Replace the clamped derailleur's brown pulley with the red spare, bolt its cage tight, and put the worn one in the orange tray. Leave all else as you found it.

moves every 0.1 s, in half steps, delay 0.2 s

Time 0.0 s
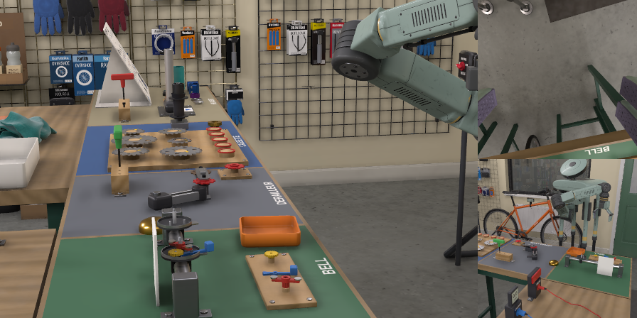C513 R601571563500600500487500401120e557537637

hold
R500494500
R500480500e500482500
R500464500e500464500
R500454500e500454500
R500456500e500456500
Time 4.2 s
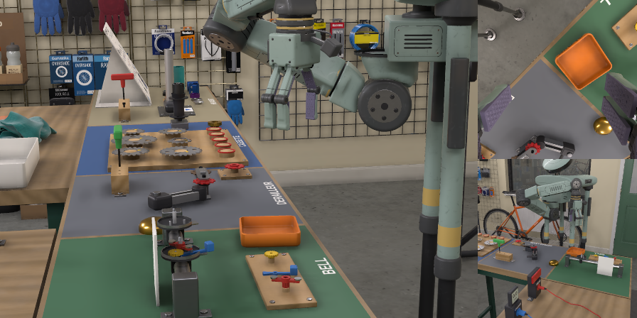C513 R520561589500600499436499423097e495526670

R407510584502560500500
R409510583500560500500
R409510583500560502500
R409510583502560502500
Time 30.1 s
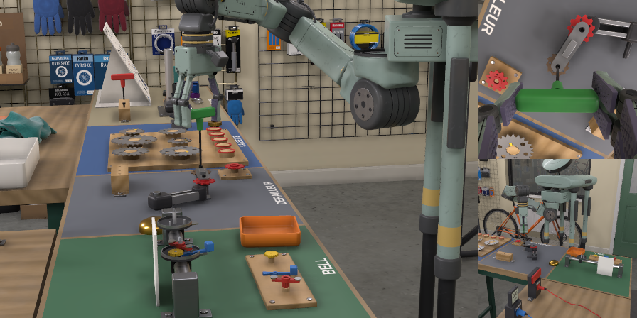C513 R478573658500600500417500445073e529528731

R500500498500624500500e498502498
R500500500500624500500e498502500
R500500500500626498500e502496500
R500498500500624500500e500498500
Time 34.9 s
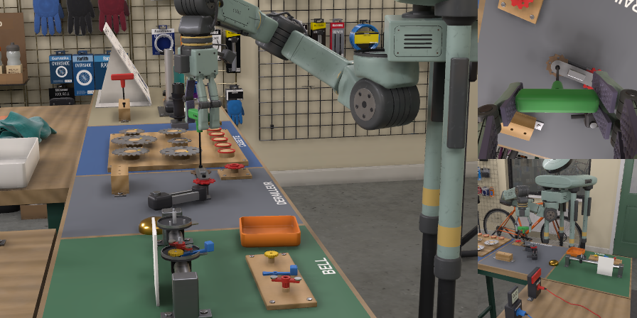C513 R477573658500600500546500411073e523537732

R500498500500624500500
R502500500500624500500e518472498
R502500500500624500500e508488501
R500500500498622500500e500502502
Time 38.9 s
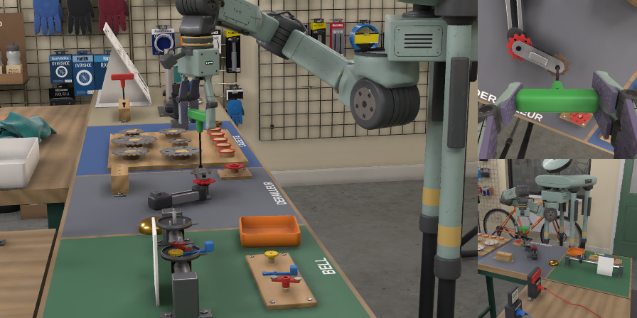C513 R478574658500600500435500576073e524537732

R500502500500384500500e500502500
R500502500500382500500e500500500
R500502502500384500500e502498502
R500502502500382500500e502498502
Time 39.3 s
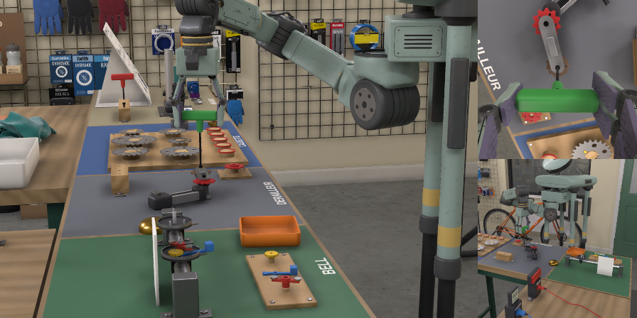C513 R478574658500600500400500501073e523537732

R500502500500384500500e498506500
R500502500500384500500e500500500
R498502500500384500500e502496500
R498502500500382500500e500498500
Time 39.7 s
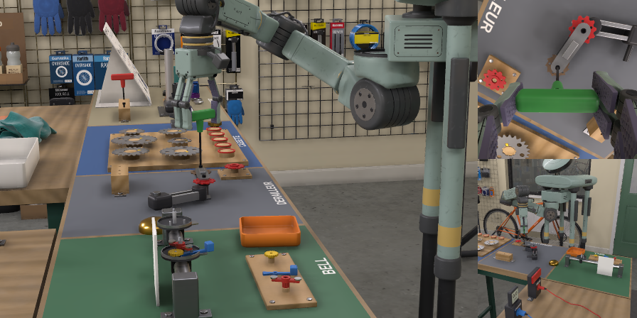C513 R478574658500600500432500426073e524537732

R500502500500382500500e502498500
R500502500500382500500e496508501
R500502500500384500500e492516501
R498502500500390500500e492512499
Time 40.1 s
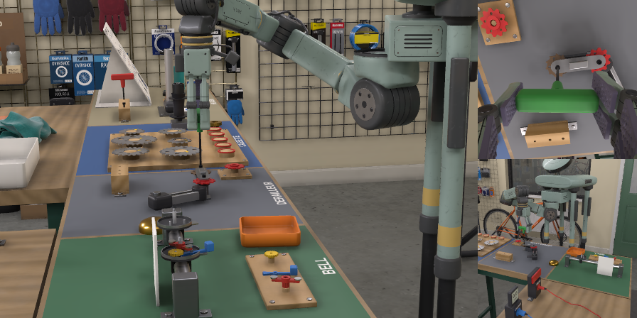C513 R478574658500600500511500401073e524537732

R498502500500430500500
R500502500500472500500
hold
hold
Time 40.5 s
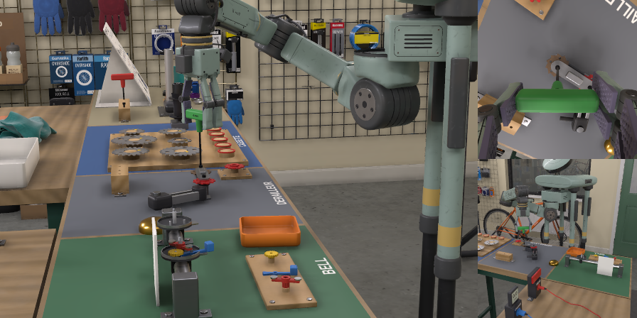C513 R477574658500600500567500426073e523539732

hold
R500494498
R498484498500506500500
R494478501500524500500
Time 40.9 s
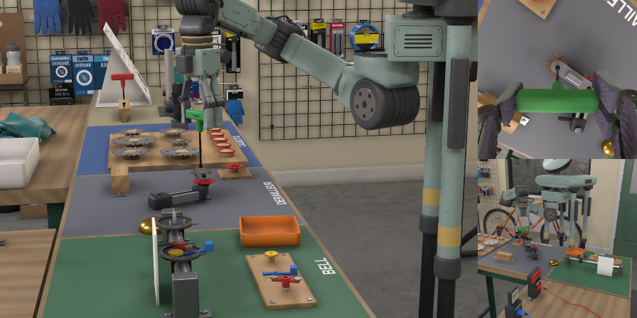C513 R478574658500600500568500427073e522539732

R488478504502548500500e513462492
R476482505502580502500e516448486
R465484507502602502500e516442482
R453488511502614502500e507452477
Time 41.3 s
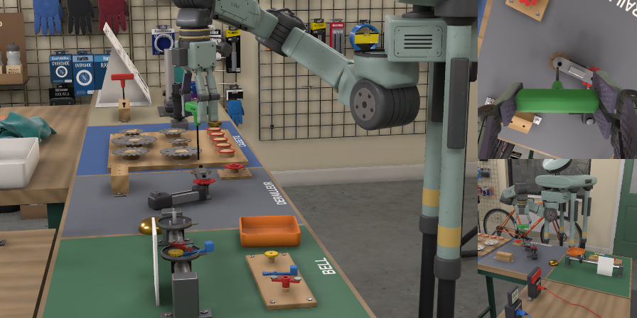C513 R476570658500600500549500413073e523535731

R445494514503614504500e489478477
R435498513503616506500e479490477
R431500514503614506500e470500476
R429500516503614506500e472494470
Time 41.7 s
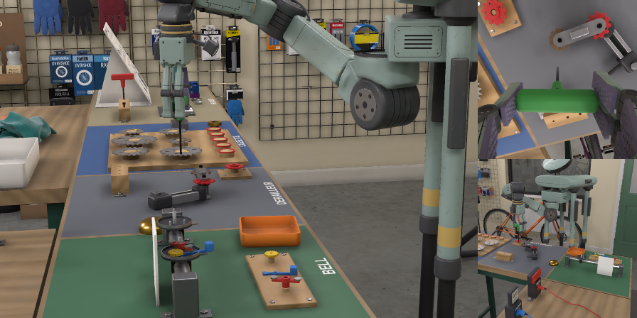C513 R465568661500600502470502405073e524526726

R429500516503616506500e468504470
R433500513503614508500e472500470
R437500513503616508500e475490467
R443500512503616510500e474500471
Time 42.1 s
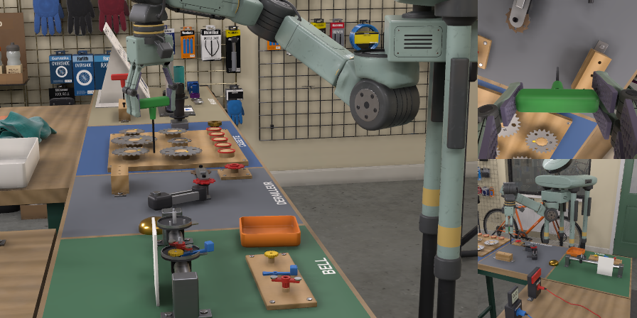C513 R451567664500600505410502457073e518526720

R451502511503614510500e474506475
R457510510501612510500
R461510509501616510500
R471514506502616512500e484508486
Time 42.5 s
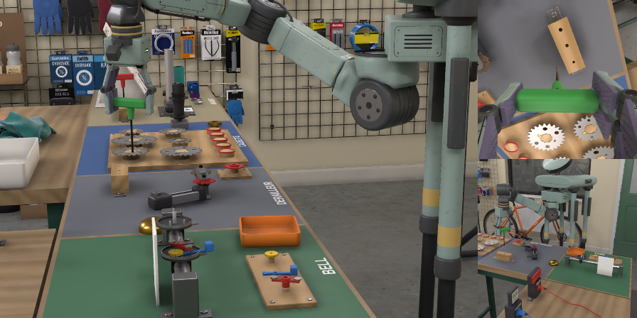C513 R440568666499600507407497538073e512526714

R478518503504612512500e486512490
R486520504501592510500
R494514501501564508500
R500514500501534504500
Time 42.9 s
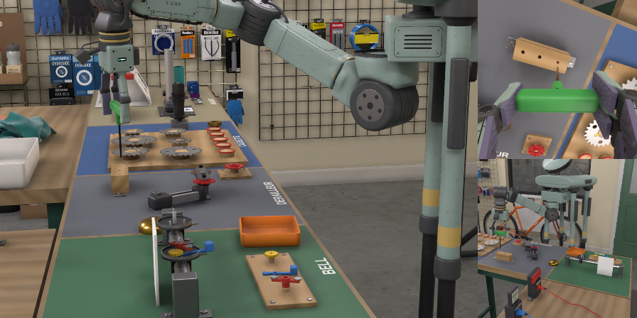C513 R434571668499600510464490593073e509527711

R500514500
R500512500500502500500
R500506500
hold
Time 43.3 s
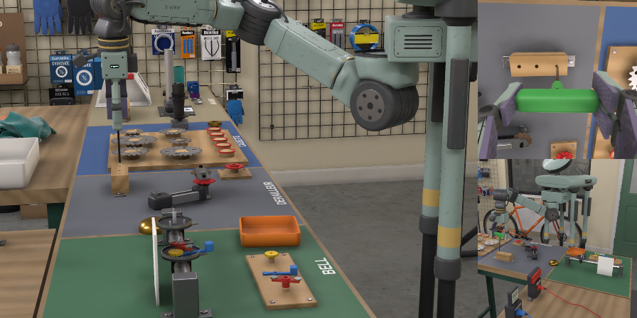C513 R433574668498599510486490598073e509526710

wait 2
R500502500
R500504500
R500506500
R500506500
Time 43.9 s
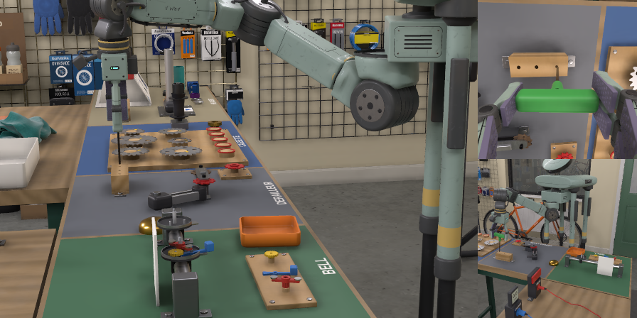C513 R433575668498599510486489598073e509527711

R500506498
R499504494
R499504494
R500508500
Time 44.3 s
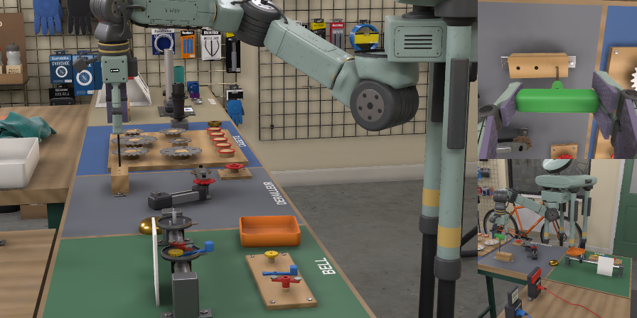C513 R433576668498599510486489598073e509527711

R500506502
hold
hold
hold
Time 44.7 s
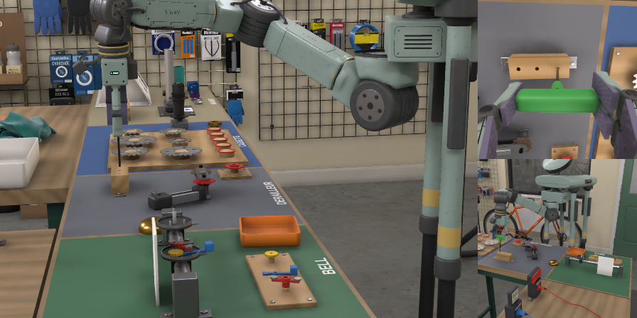C513 R433578667498599511486489598073e509528711

R499504506492502499500
R498512512486502498500
R498518514484500498500
R499522510488498498500
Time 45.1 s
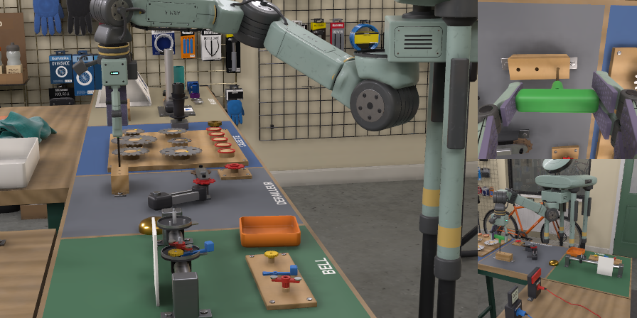C513 R433578668499600507486493599073e509528712

R499522506
R500522502
R500516500
R500510500500502500516
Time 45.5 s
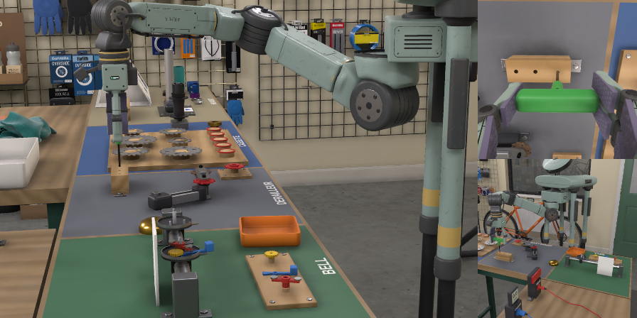C513 R433583670500600500485500599073e510532716

hold
R500502500500500500500
hold
R500500500
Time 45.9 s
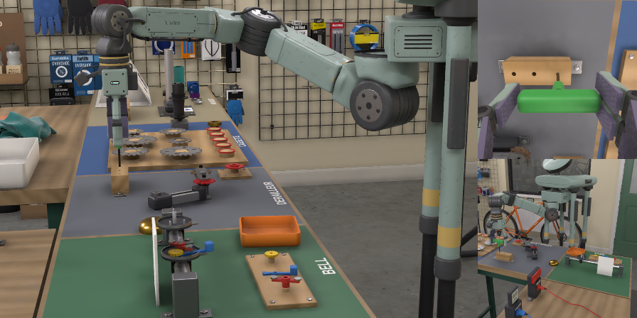C513 R433585670500600500486500599084e510533716

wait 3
R500492500
R500486500
R500476500
R500468500
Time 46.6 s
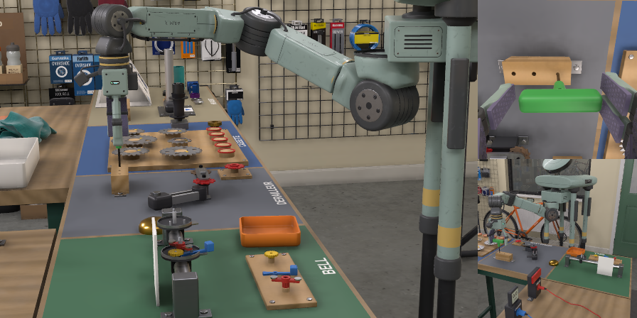C513 R433584670500600500486500599089e510533716

R500458500
R504456499500498500460
R518460498500490500460
R535470493500478500460
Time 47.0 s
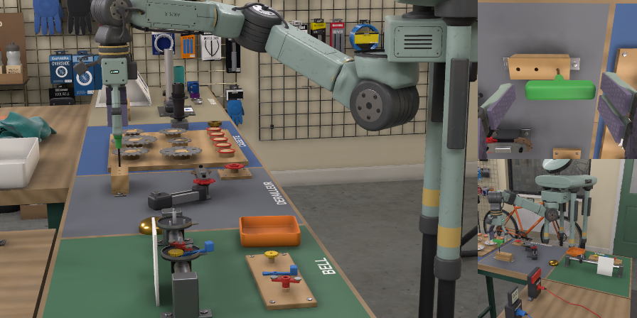C513 R433578670500600500486500599089e510531715

R565482485500462500460
R590490478500452500460
R608496475500448500460
R614498474500446498464
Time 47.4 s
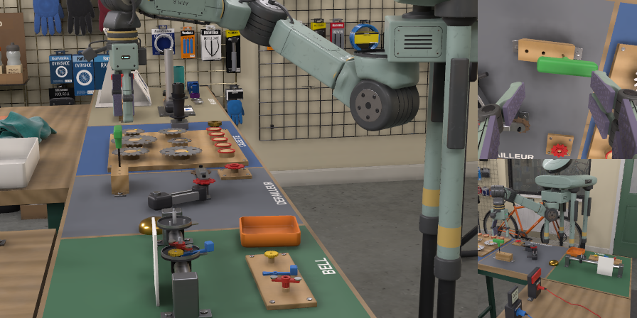C513 R440571668500600500471500596066e514527717

R608504475500446498500
R596510477500446498500
R578524481500446498500
R565540485499444496500
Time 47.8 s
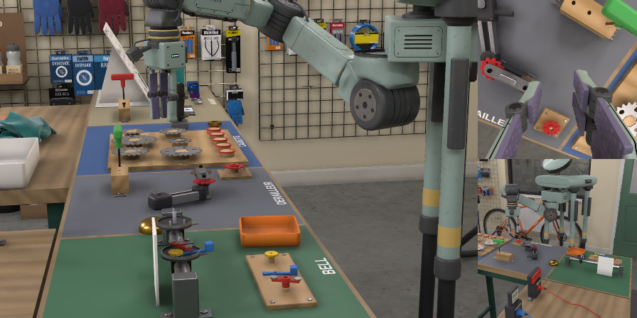C513 R462571663499600500438499578030e525527727

R543556490499446496500
R527568494500448498500
R514568496500446498500
R504556497500448500500
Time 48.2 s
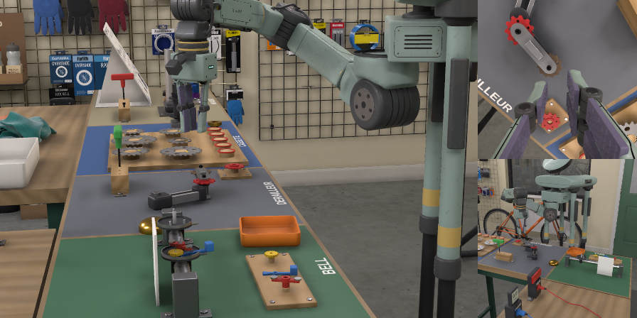C513 R476578660499600500413499548021e527533732

R500540498500456500500
R500526500500468500500
R500512502500484500500
hold
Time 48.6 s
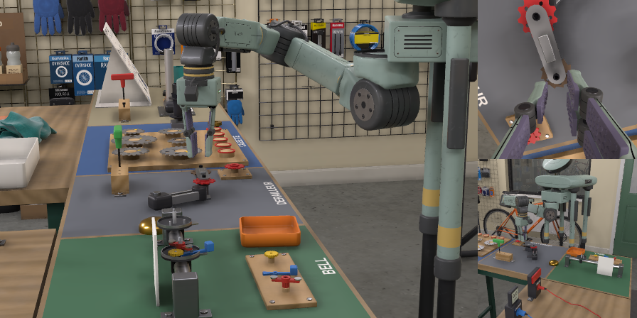C513 R478590659500600500401500514021e525543735

R500500500
hold
R500500500500500500497
R500506500
R502514500
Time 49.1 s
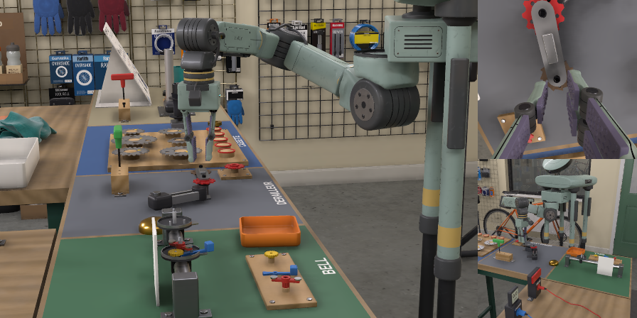C513 R478592659500600500400500507021e525545735

R502516500
R500514500
R498512500
R500508500
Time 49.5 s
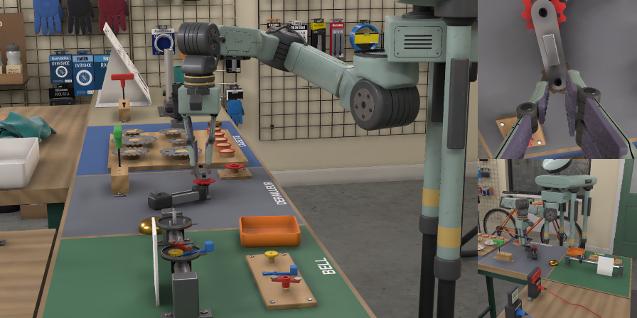C513 R478594659500600500400500507018e525546736

R500504500
hold
hold
R500500498500500500482
hold
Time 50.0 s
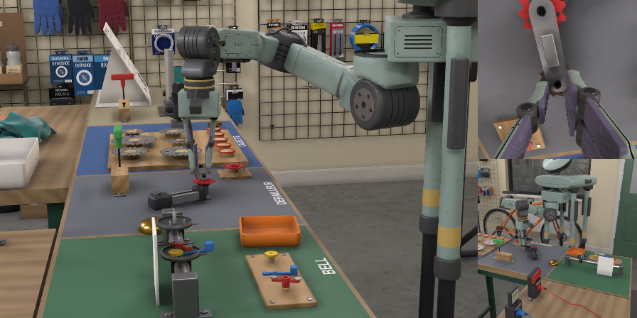C513 R478596659500600500400500507018e525547736

R500500500
hold
hold
hold
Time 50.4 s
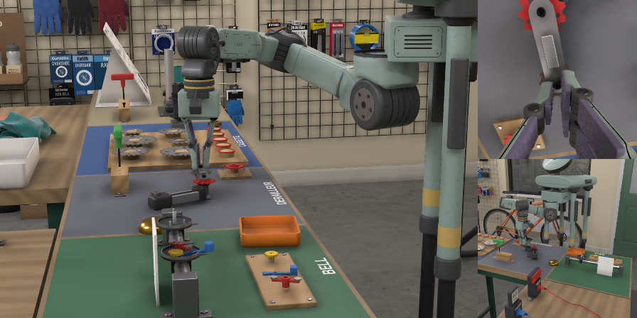C513 R478596659500600500400500507008e524547736

hold
hold
R500498500500482500500
R498498500500462500500
R498498500500456500500
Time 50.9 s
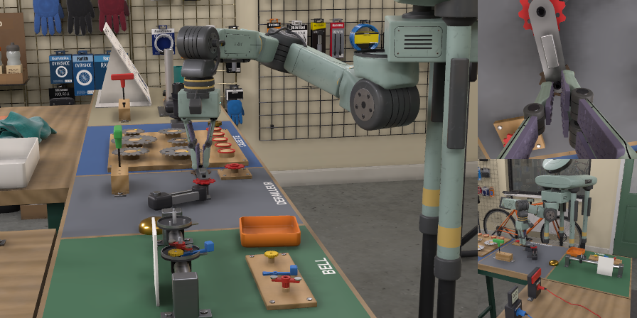C513 R478596659500600500400500507007e525547736

R498498500500460500500
R498496500500464500500
R498494500500470500500e500492498
R500490498500478500500e503476495
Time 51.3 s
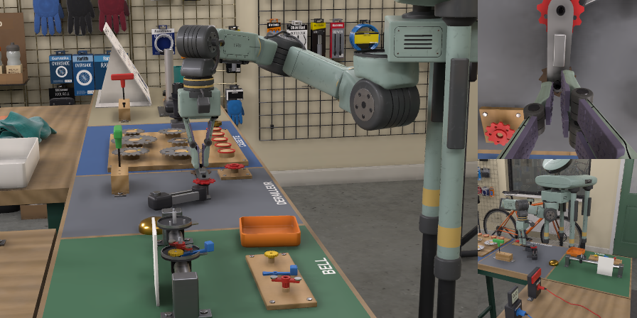C513 R477595659500600500402499479007e524549736

R502488498500488500500e508470497
R507486495500500500500
R517482492500510500500
R539486478500518500500
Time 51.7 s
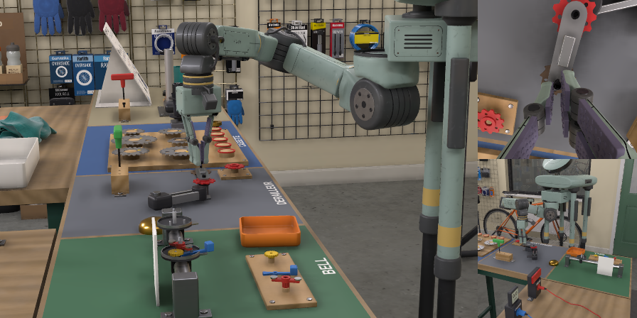C513 R477593659500600500407500463007e524546735

R558492468500522498500
R567500460500524498500
R565508461500524498500
R552524471500524500500e494504497
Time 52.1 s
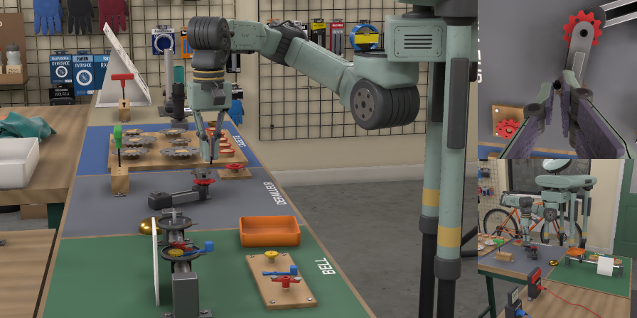C513 R485591655500600500404500474007e525542735

R534540481498526500500e492518501
R517550490498526498500
R507548495500524498500
R502536498500520500500
